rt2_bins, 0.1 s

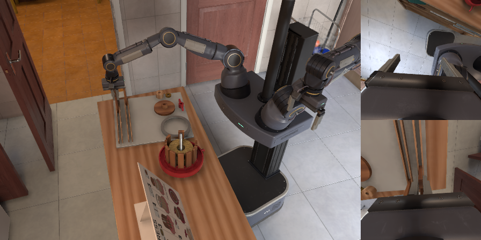R 620 -452 111, 1 0 -100, 94 -34 1, 10. L 180 359 404, 0 0 -100, 0 -100 0, 110. Base. Camera 1014 874 1233, -37 -62 -69, -85 52 0

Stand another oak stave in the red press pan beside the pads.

0 128 128 138 128 128 128 255 128 128 128 128 128 128 0 128 128 128
